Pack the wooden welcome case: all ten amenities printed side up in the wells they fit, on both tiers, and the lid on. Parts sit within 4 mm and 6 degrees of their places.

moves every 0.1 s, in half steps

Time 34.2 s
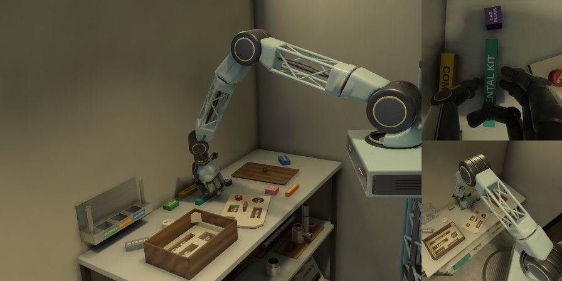C517 R486697694509594534581513443037t500466676i530527678m500526678r470475619e535537633

hold
Rt500506500
Rt500506500m500496500
Rm500495500
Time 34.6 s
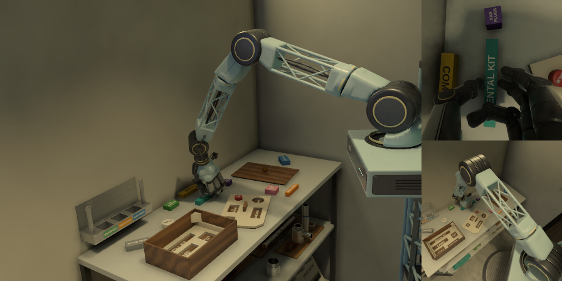C517 R487697694509594534581513443026t500473676i530527678m500522679r470475619e535537633

Rm500495499
Rt500503500m500494499
Rt500504499m500493498
Rt500505498
Rt500506498
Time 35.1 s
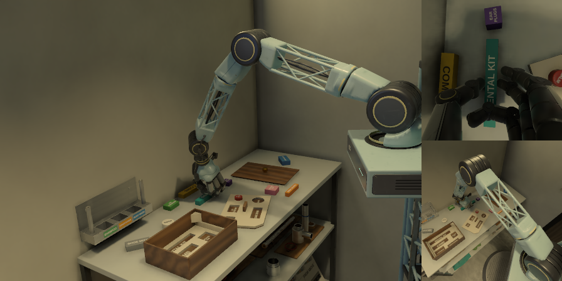C517 R487697694509594534581513443022t500474676i530527678m500520679r470475619e535537633

Rt500507498
Rt500507498
R501496499
R501478499
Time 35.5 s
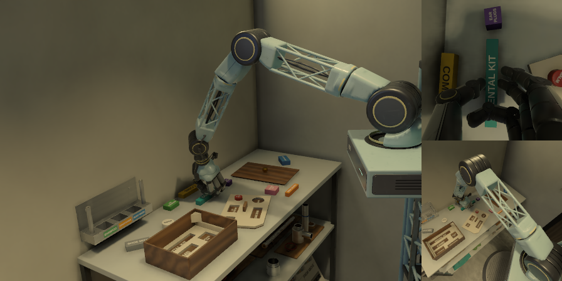C517 R487696694509594534581513443021t500476676i530527678m500521680r470475619e535537633

R500456497
R496430487
R495414469e515430469
R489416442
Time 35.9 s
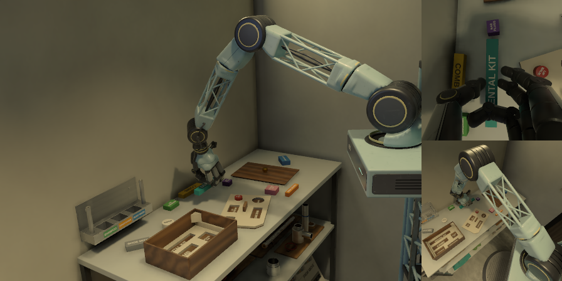C517 R486680689509594534581513443021t500476676i530527678m500521680r470475619e538525629

R484432419
R481454405500502497500
R481472396
R480488392
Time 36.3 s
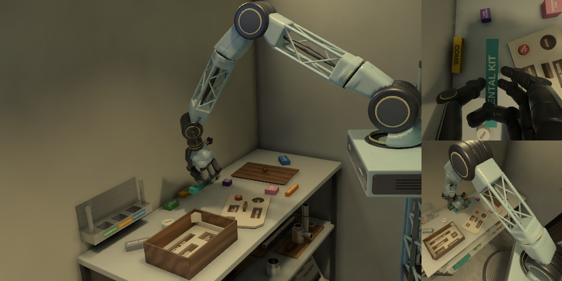C517 R482672668510594534580513442021t500476676i530527678m500521680r470475619e537514616

R480496392
R480500392e479488434
R481500391497502500500e480490433
R480500389e483492436
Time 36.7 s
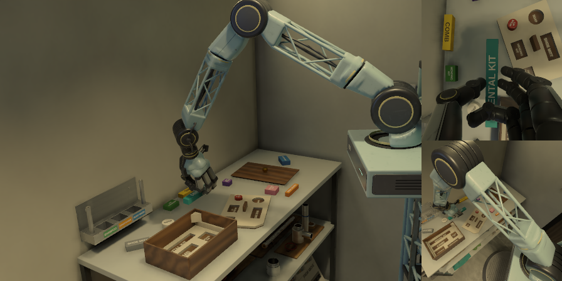C517 R478671644510594533580512441021t500476676i530527678m500521680r470475619e533511602

R479500391e484494440
R480500392
R480500392500502500500
R480500392
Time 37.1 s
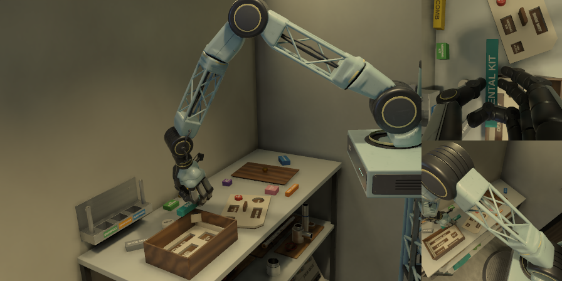C517 R473671620510594533579512441021t500476676i530527678m500521680r470475619e530510589

R480502392
R480506392
R480512392
R480528398e480528467
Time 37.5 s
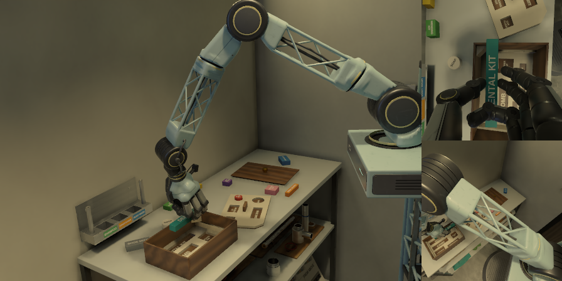C517 R469673597510594533579512440021t500476676i530527678m500521680r470475619e527512576

R484544410499502499500e474540473
R491560445
R495564474499500501500
R500552494
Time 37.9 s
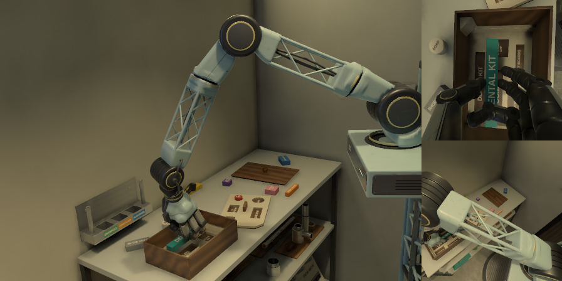C517 R467685586511594532579512440021t500477676i530527678m500521680r470475619e521522571

R501532501
R501518501
R500508500
hold
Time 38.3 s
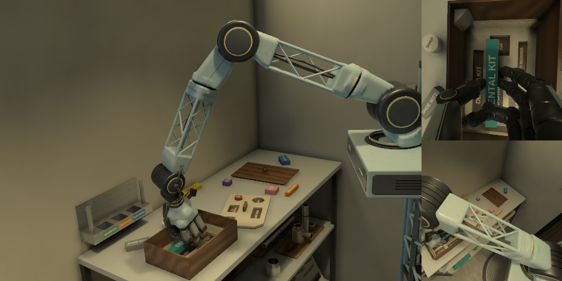C517 R467690586510594532579512440021t500477676i530527678m500521680r470475619e519525571

R500500500
hold
hold
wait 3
R497504506499502499500
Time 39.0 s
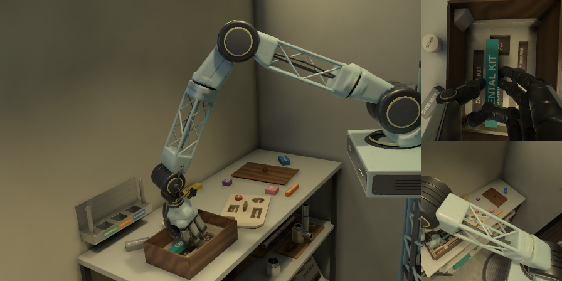C517 R467690586510594532579512440021t500477676i530527678m500521680r470475619e519525571

R494508508500504497500
R496512507
R497512503
R500508500
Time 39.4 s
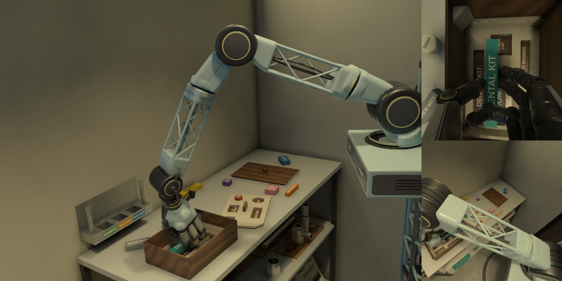C517 R466692587512594532578511438021t500477676i530527678m500521680r470475619e517528572

hold
hold
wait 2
Rt500494500i500505501m500504500
Rt500495499i500507501m500506501
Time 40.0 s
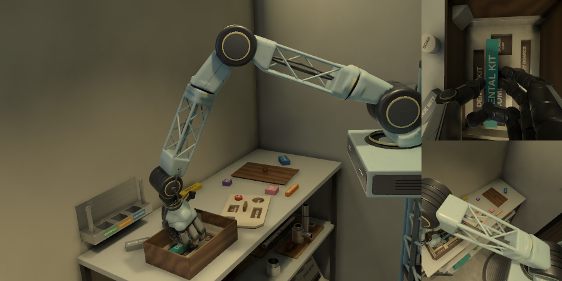C517 R466692587512594532578511438025t500475676i530529679m500523680r470475619e517528572

Ri500507501m500507501
Rt500497500i500507501m500506501
Rt500499501i500507501m500504500
Ri500507501m500503499
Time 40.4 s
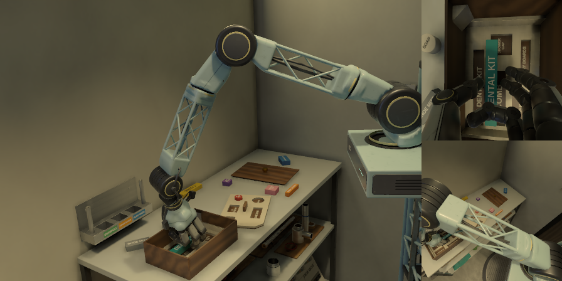C517 R466692587512594532578511438035t500471675i530537680m500529681r470475619e517528572

Ri500507501m500503499
Ri500507500m500503499
Ri500507501m500504500
Ri500507500m500504500
